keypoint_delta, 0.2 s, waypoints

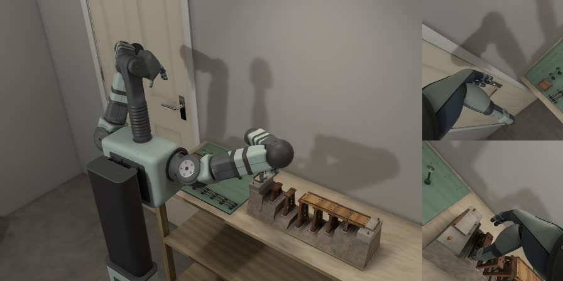R 173 1047 1415, 1 100 0, 71 -1 71, 72, tips 13 -3 105, 20 81 106, 5 82 105, -8 34 55. L -291 783 1824, 0 100 0, -60 0 -80, 81, tips 13 10 103, 18 -89 104, 3 -89 105, -11 -90 102. Base. Camera 2092, -3 52 85, 100 6 0

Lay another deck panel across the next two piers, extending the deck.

R450497528492499498502500501t500499500i500500500m500501500r500500500 L499500500502500500502500500 B500500500
